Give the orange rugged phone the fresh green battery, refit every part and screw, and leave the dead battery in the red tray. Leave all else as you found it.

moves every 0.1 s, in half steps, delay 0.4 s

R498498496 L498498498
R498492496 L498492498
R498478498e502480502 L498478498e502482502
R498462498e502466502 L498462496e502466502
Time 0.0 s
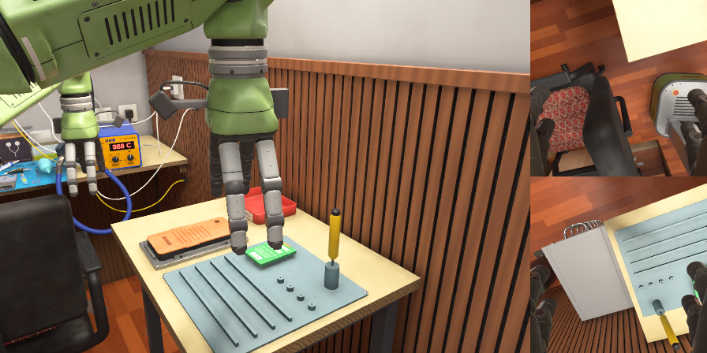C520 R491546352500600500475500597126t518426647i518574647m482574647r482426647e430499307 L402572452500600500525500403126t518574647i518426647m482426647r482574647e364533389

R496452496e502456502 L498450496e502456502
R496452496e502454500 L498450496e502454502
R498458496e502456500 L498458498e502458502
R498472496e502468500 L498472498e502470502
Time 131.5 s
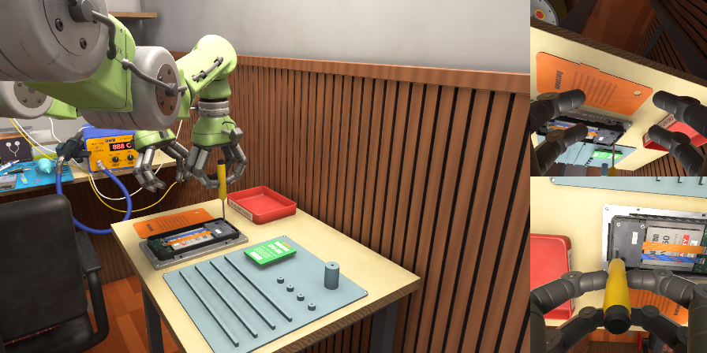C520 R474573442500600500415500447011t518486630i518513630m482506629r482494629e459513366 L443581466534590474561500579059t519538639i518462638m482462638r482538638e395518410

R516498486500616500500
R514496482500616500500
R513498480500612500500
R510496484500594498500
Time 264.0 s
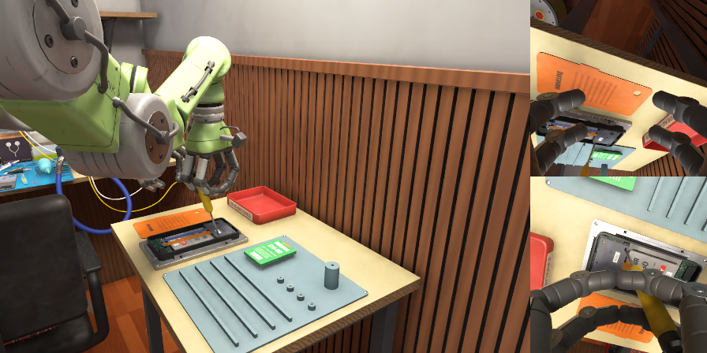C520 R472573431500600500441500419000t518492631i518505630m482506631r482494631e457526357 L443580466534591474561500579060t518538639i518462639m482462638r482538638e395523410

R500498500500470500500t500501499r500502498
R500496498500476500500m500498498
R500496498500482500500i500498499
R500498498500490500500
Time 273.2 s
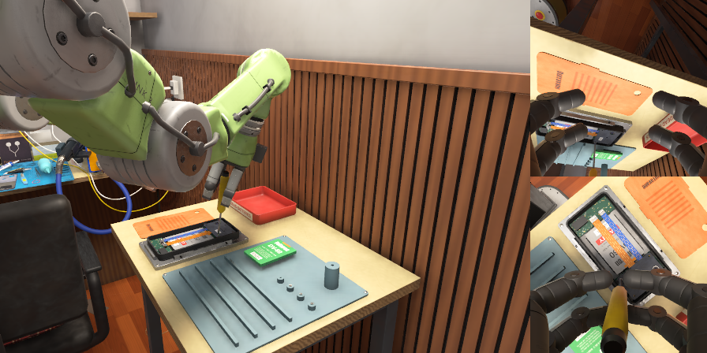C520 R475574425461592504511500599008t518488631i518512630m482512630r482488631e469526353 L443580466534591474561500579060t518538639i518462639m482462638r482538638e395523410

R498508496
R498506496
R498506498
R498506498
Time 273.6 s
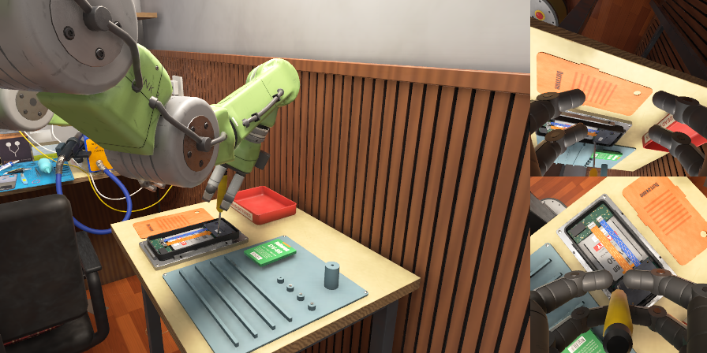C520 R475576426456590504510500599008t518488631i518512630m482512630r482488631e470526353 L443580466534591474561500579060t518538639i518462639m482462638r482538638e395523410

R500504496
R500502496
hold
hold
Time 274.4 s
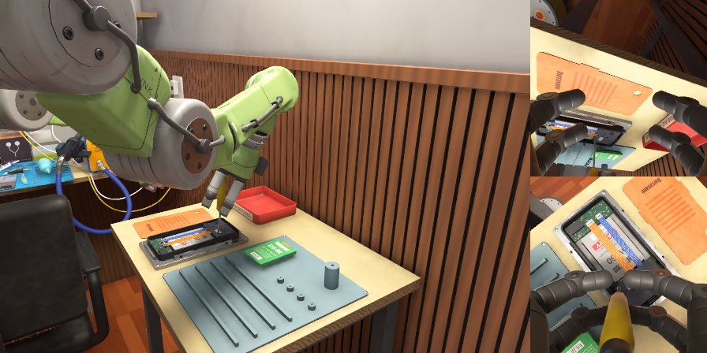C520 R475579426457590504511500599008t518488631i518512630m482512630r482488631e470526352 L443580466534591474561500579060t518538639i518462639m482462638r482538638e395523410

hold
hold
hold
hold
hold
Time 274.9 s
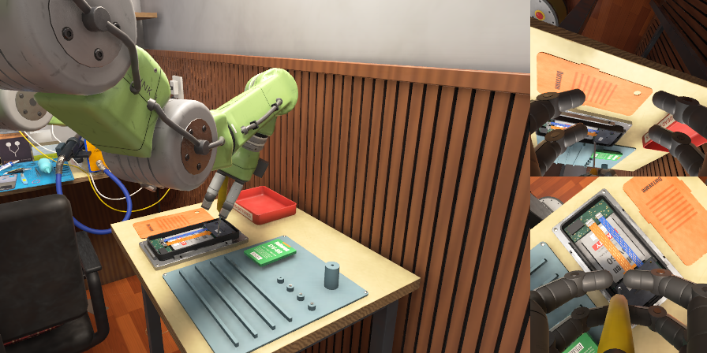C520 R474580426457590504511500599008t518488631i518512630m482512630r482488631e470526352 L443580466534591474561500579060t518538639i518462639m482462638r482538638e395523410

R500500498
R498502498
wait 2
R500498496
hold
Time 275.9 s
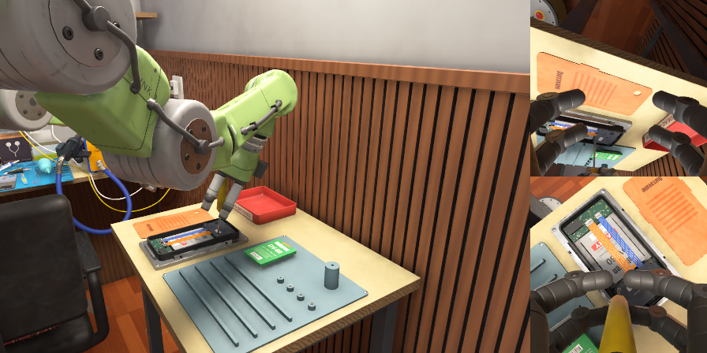C520 R474580426457590504511500599008t518488631i518512630m482512630r482488631e470526352 L443580466534591474561500579060t518538639i518462639m482462638r482538638e395523410

R500500496
hold
hold
hold
hold
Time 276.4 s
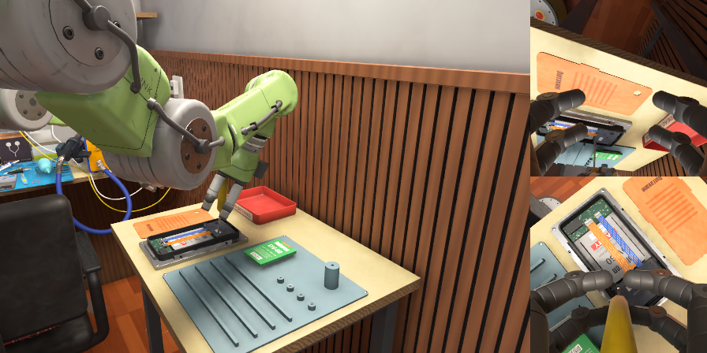C520 R474580426457590504511500599008t518488631i518512630m482512630r482488631e470526352 L443580466534591474561500579060t518538639i518462639m482462638r482538638e395523410

R498500498
R498502498
hold
hold
hold
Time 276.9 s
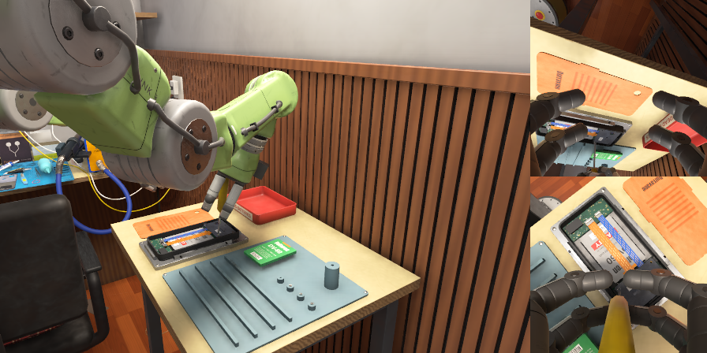C520 R474580426457590504511500599008t518488631i518512630m482512630r482488631e470526352 L443580466534591474561500579060t518538639i518462639m482462638r482538638e395523410

hold
hold
hold
R500500496
hold
R498500496
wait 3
R500502498
hold
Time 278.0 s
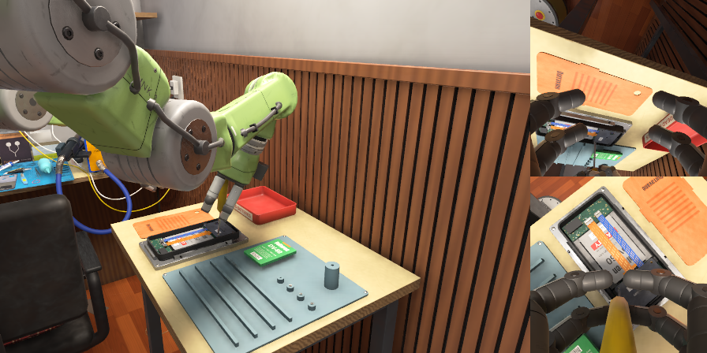C520 R474581426457590504511500599008t518488631i518512630m482512630r482488631e470526352 L443580466534591474561500579060t518538639i518462639m482462638r482538638e395523410

hold
hold
R498502496
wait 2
Rt500494500i500506500m500506500r500495500
R500502496500500498500t500492500i500508500m500508500r500492500
R500502496500500494500r500493500
R500502494498500492500
R500502494498500490500
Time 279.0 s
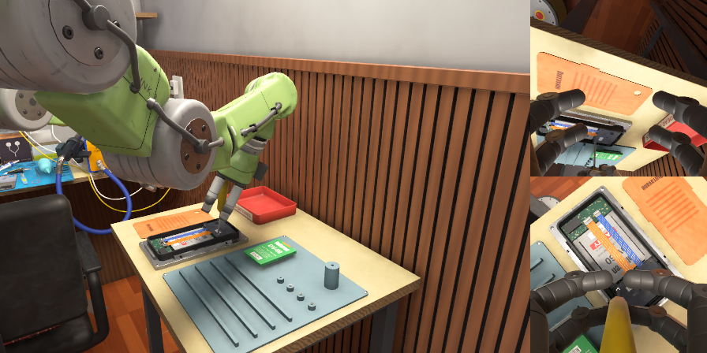C520 R474581426457590505511500599008t518488631i518512630m482512630r482487631e470526352 L443580466534591474561500579060t518538639i518462639m482462638r482538638e395523410

R500502496498500490500
R502502498498500488500
R504502496498500484500
R504502496498500484500
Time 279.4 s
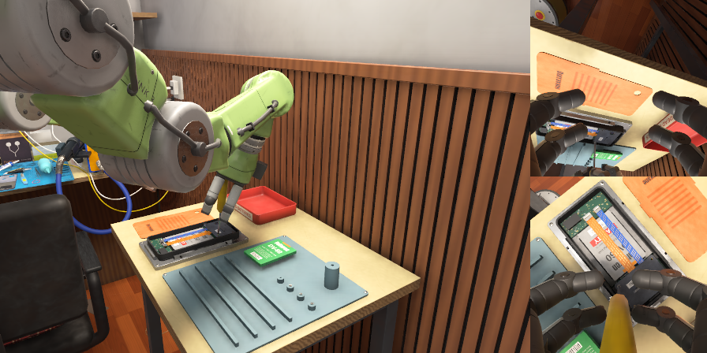C520 R475581426461592504511500599024t518480631i518520631m482520630r482480631e469527352 L443580466534591474561500579060t518538639i518462639m482462638r482538638e395523410

R502502496498498484500
R504502496498498482500
R504502496498500482500
R504502496498500482500
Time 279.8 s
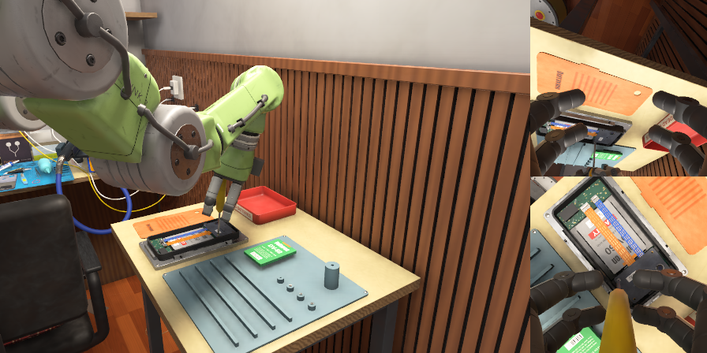C520 R476582426470595503511500599024t518480631i518520631m482520630r482480631e467528352 L443580466534591474561500579060t518538639i518462639m482462638r482538638e395523410

R504502496498500484500
R504500496498500484500
R504500496498500484500
R504500496498500486500
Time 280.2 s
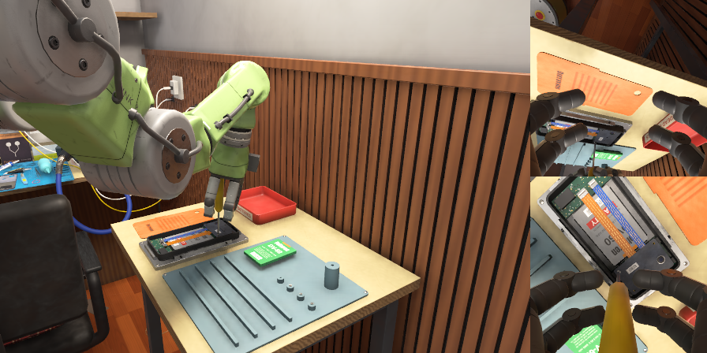C520 R477582426482598502510500599024t518480631i518520631m482520630r482480631e464529352 L443580466534591474561500579060t518538639i518462639m482462638r482538638e395523410

R502500496498500488500
R502500496498500492500
R500502496498500494500
R500502496
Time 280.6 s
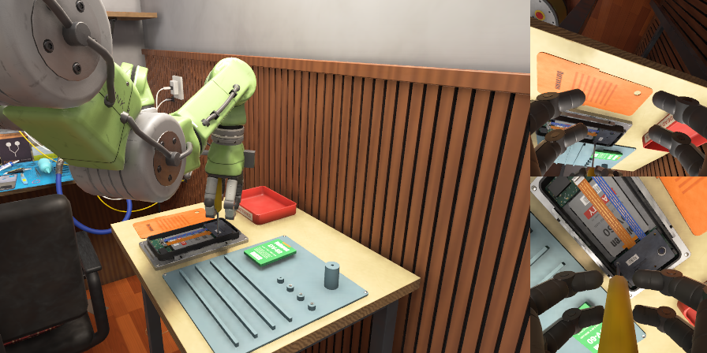C520 R479582426494600501511500599024t518480631i518520631m482520630r482480631e461530351 L443580466534591474561500579060t518538639i518462639m482462638r482538638e395523410

hold
hold
hold
hold
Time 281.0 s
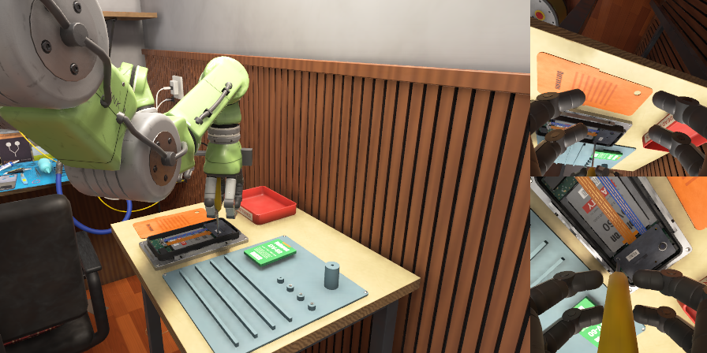C520 R479582426499600500511500599024t518480631i518520631m482520631r482480631e460530352 L443580466534591474561500579060t518538639i518462639m482462638r482538638e395523410

Rt500506500i500495500m500495500r500505500
hold
Ri500495500m500495500r500505500
Rt500503500i500495500m500495500r500505500
Rt500498499i500495500m500495500r500505500
R500502496i500500499m500495500r500505500
Ri500501499m500495500r500505500
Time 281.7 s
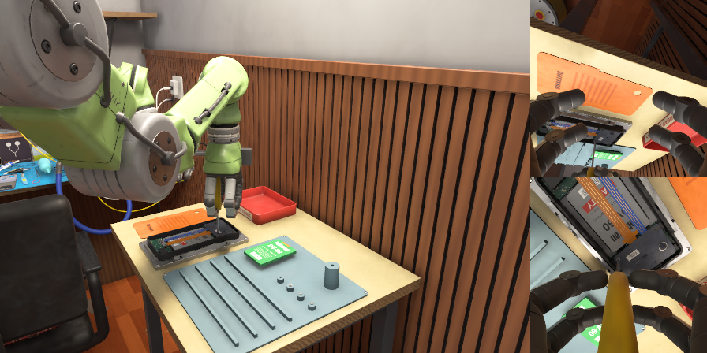C520 R479582425499600500511501599016t518485631i518516631m482516631r482484631e460530352 L443580466534591474561500579060t518538639i518462639m482462638r482538638e395523410

Rt500499500m500495500r500505500
Rm500495500r500505500
Rt500502500i500499499m500499499r500501499
Rt500506499i500494498m500495497r500505497
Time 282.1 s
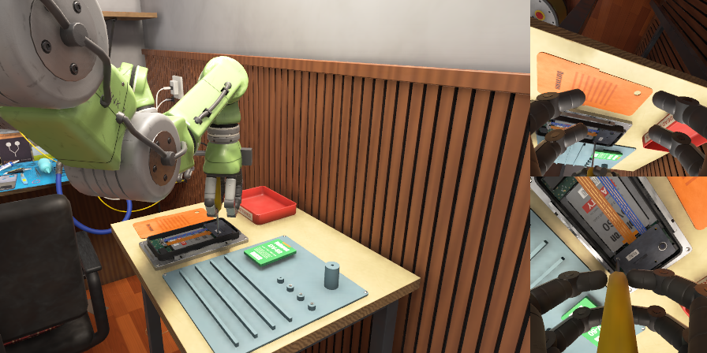C520 R479582426499600500511500599016t518483630i518515631m482511631r482489631e460530352 L443580466534591474561500579060t518538639i518462639m482462638r482538638e395523410

Rt500509497i500489495m500491494r500509494
Rt500509496i500487494m500489493r500512493
hold
Rt500509495i500487493m500489493r500512493
Rm500489494
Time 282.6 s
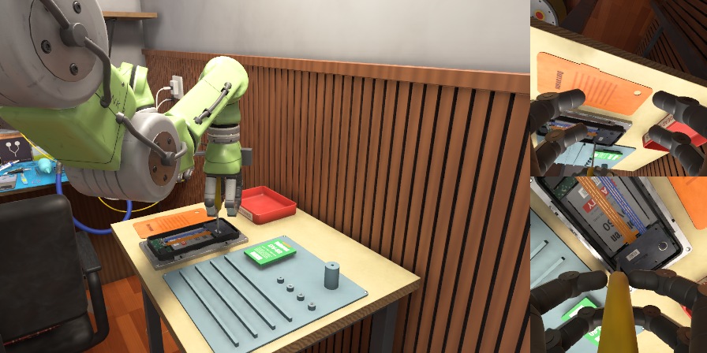C520 R479582425499600500511500599015t518485630i518515630m482507630r482493630e460530352 L443580466534591474561500579060t518538639i518462639m482462638r482538638e395523410

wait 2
R500500496
R500498496
R500494496
R500492496
R500490498
R500488498
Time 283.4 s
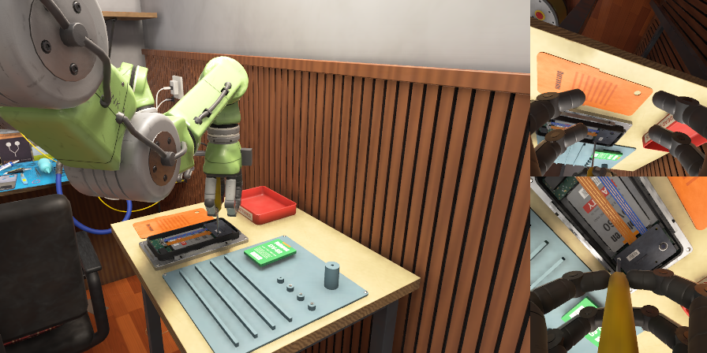C520 R479582425499600499511501599011t519487630i518514630m482505629r482495630e460530352 L443580466534591474561500579060t518538639i518462639m482462638r482538638e395523410

R500488498
R500492498
hold
hold
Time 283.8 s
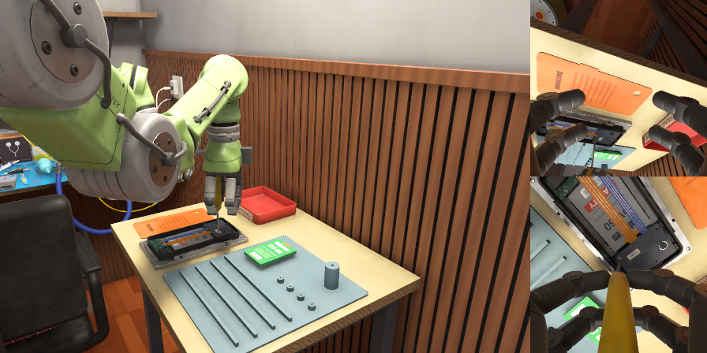C520 R479580425499600499511501599011t519487630i518514630m482505629r482495630e460530352 L443580466534591474561500579060t518538639i518462639m482462638r482538638e395523410

hold
hold
hold
R498498500502474498500
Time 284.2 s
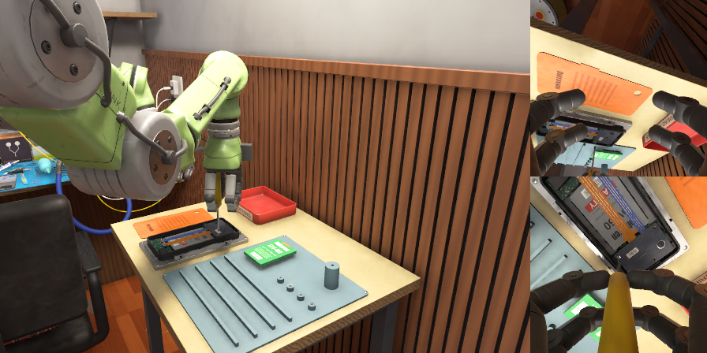C520 R479579425499600499511501599011t519487630i518514630m482505629r482495630e460530352 L443580466534591474561500579060t518538639i518462639m482462638r482538638e395523410

R498498504502444498500
R496498508502416498500
R494498512500398500500
R492498512500388500500
R490498510500384500500
R486498506500384500500
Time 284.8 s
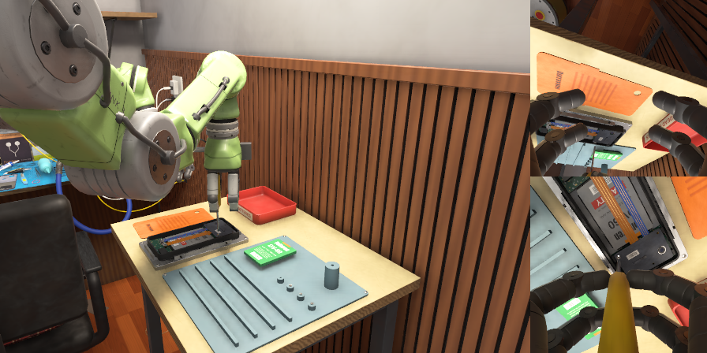C520 R479579426500600500491500600011t519487630i518514630m482505629r482495630e460529352 L443580466534591474561500579060t518538639i518462639m482462638r482538638e395523410

R484498504502386500500
R484498500502386500500
R482498496500386500500
R482498494500386500500
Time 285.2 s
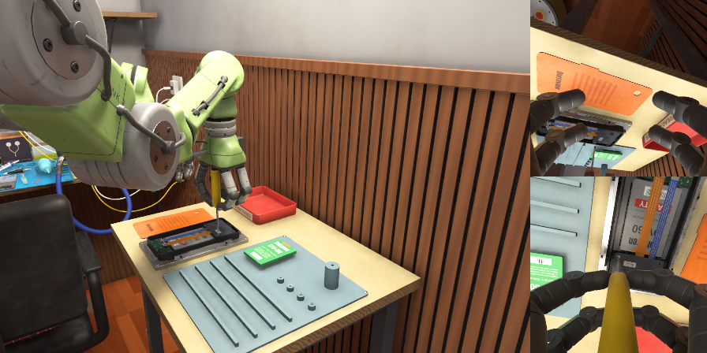C520 R477580429500600500416500555011t519487630i518514630m482505629r482495630e459527355 L443580466534591474561500579060t518538639i518462639m482462638r482538638e395523410

R484498492500384500500
R486500488500384500500e494510492
R488498486500386500500e496514490
R492498482500386500500e496512488
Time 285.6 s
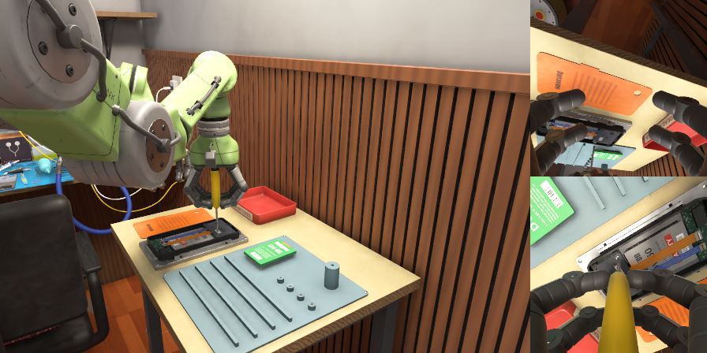C520 R474579430500600500401500485011t519487630i518514630m482505629r482495630e458527355 L443580466534591474561500579060t518538639i518462639m482462638r482538638e395523410

R495498480500384500500e498508488
R499500480500384500500e498508486
R501500480500386500500e500510488
R504498482500386500500e502508490
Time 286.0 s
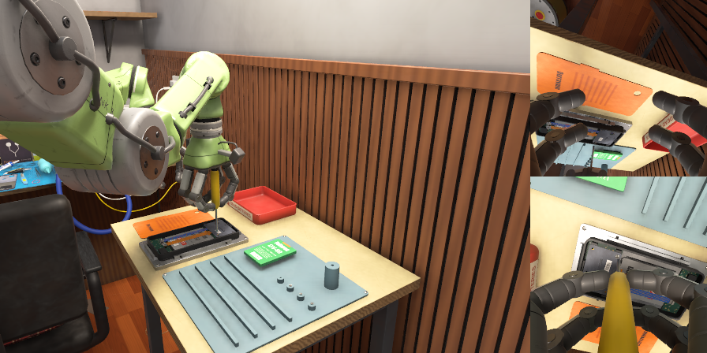C520 R471580428500600500446500416011t519487630i518514630m482505629r482495630e456529353 L443581466534591474561500579060t518538639i518462639m482462638r482538638e395524410

R508498482500384500500e504506490
R512498484500384500500e504502492
R512498488500388500500e506502494
R510500490500406500500e506500498
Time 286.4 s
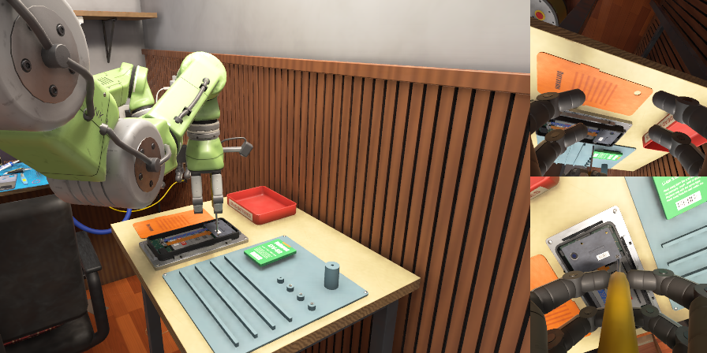C520 R471580424500600500527500404011t519487630i518514630m482505629r482495630e456532350 L443580466534591474561500579060t518538639i518462639m482462638r482538638e395523410

R508500494500430500500e504500500
R504498496500460500500e504498500
hold
hold
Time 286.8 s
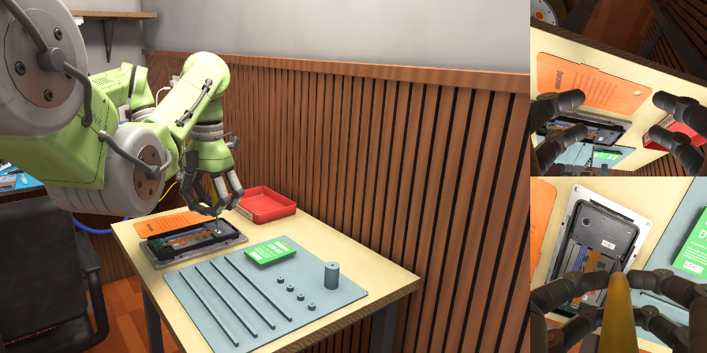C520 R473580422500600500593500464011t519487630i518514630m482505629r482495630e456533348 L443580466534591474561500579060t518538639i518462639m482462638r482538638e395523410

hold
hold
R500498498500500500500
hold
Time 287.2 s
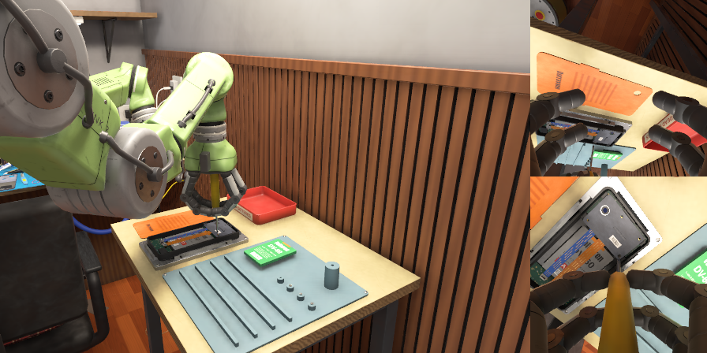C520 R474580421500600500599500488011t519487630i518514630m482505629r482495630e457533347 L443580466534591474561500579060t518538639i518462639m482462638r482538638e395523410

hold
R500498496
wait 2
R500502500
R502504502500498500500
R502504500
R502504498
R500504496502500500500
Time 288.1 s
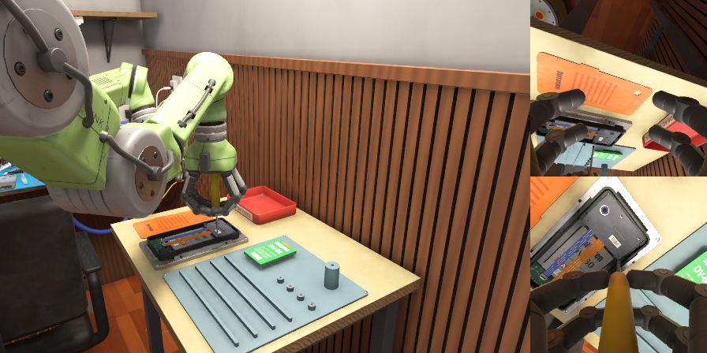C520 R474580421500600500599500488011t519487630i518514630m482505629r482495630e457533348 L443580466534591474561500579060t518538639i518462639m482462638r482538638e395523410

R498502496
R500502496
R500500498
hold
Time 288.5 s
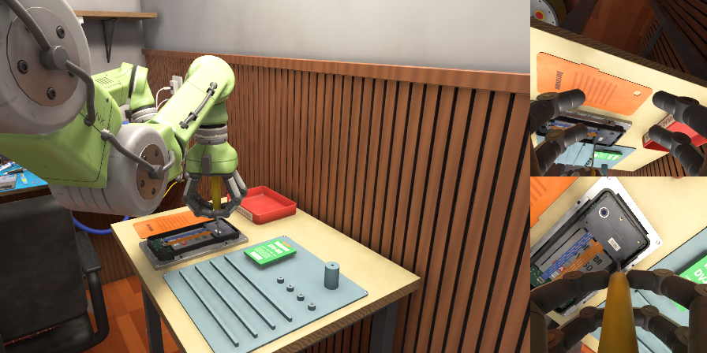C520 R474581422500600499599500489011t519487630i518514630m482505629r482495630e457533348 L443580466534591474561500579060t518538639i518462639m482462638r482538638e395523410

hold
R496500498500526500500
R492500498500556500500
R488500500500586500500
R486500504500606500500
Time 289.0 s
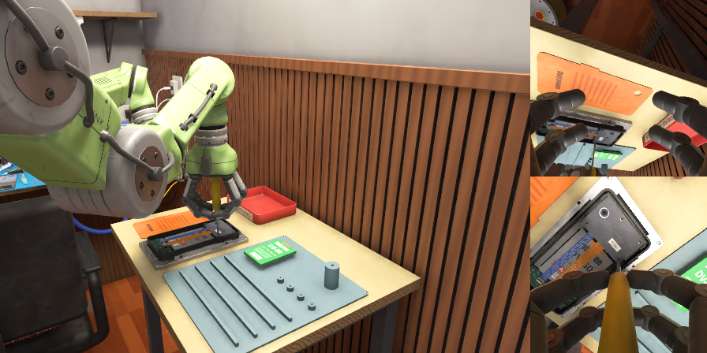C520 R474582422500600500599500489011t519487630i518514630m482505629r482495630e457533348 L443580466534591474561500579060t518538639i518462639m482462638r482538638e395523410

R488500506500614500500
R490500508500618500500
R492500510500618500500
R494500512500618500500
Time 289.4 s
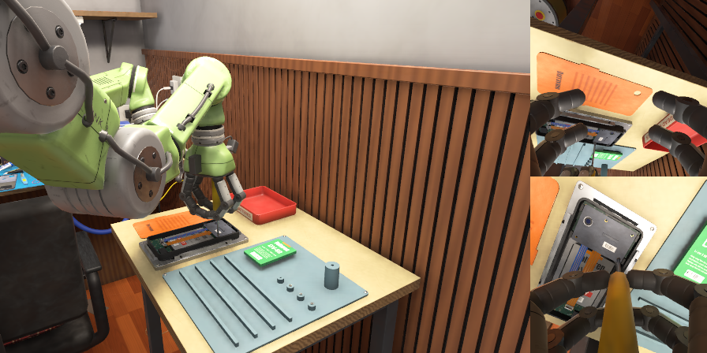C520 R472582423500600500577500436011t519487630i518514630m482505629r482495630e456533348 L443580466534591474561500579060t518538639i518462639m482462638r482538638e395523410

R498500512500618502500
R500500512500618502500
R504500510500618502500
R506500510500618500500
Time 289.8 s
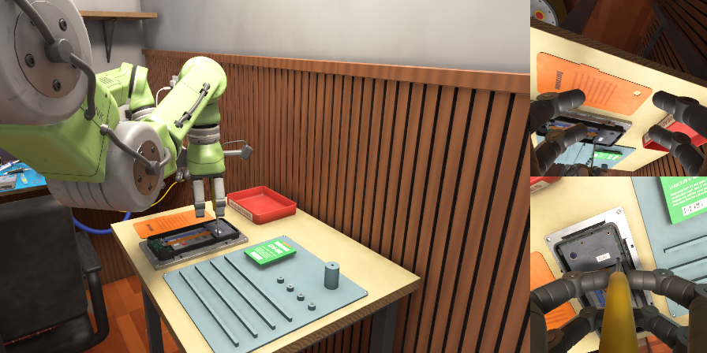C520 R471582425501600500513500401011t519487630i518513630m482505629r482495630e456532350 L443580466534591474561500579060t518538639i518462639m482462638r482538638e395523410

R510500508500618502500
R512500506500618502500
R514500502500618502500
R514500498500618500500
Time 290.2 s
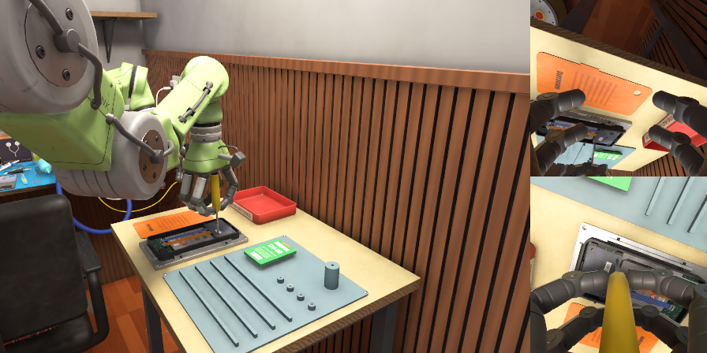C520 R472582429501600500425501434011t519486630i518513630m482505629r482495630e456529353 L443580466534591474561500579060t518538639i518462639m482462638r482538638e395523410

R514500494502618500500
R512500492502618502500
R512500488502618502500i500488494
R510500486500618502500
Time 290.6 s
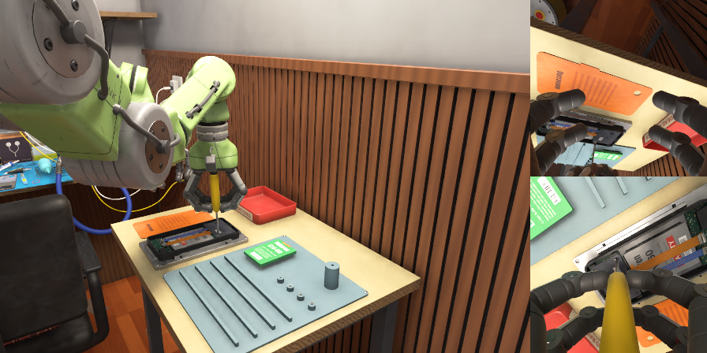C520 R475582430500600500400500503011t519486630i518513630m482505629r482495630e458528355 L443580466534591474561500579060t518538639i518462639m482462638r482538638e395523410

R508500484500620500500
R504500482500618500500
R500500482502618500500
R498500482502616500500
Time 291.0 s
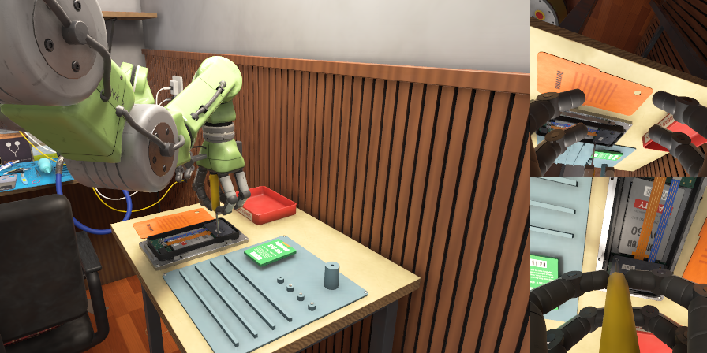C520 R478582429500600500437500578011t519486630i518513630m482505629r482495630e459528354 L443580466534591474561500579060t518538639i518462639m482462638r482538638e395523410

R496500484502596500500
R496500488500572502500
R496500492500540502500
R498500496500514500500
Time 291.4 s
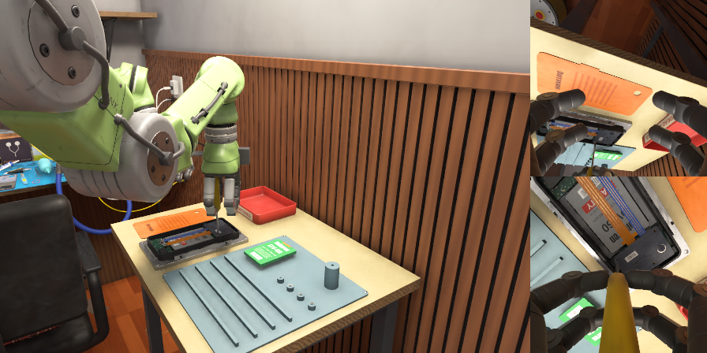C520 R479582426501600500519500598011t519486630i518513630m482505629r482495630e459530352 L443580466534591474561500579060t518538639i518462639m482462638r482538638e395523410

hold
hold
R500500498502494500500
R500500500502472500500
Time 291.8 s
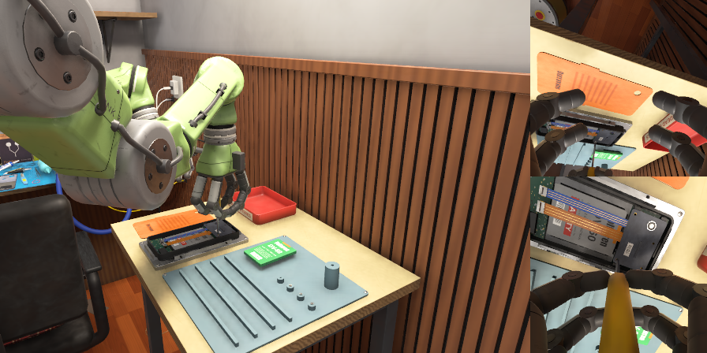C520 R478582424500600500559500580011t519486630i518513630m482505629r482495630e459531350 L443580466534591474561500579060t518538639i518462639m482462638r482538638e395523410

R502500504500446500500
R502500510500416500500
R500500512500394500500
R498500514500384500500
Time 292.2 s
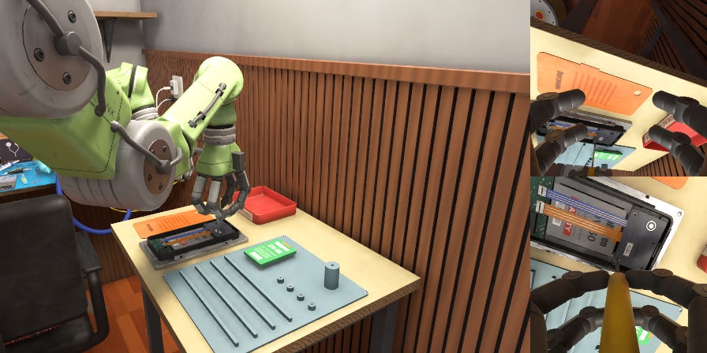C520 R478582424500600500557500582011t519486630i518513630m482505629r482495630e459532350 L443580466534591474561500579060t518538639i518462639m482462638r482538638e395523410

R494500514500382500500
R492500512500380500500
R488500510500380502500
R486500508500382502500
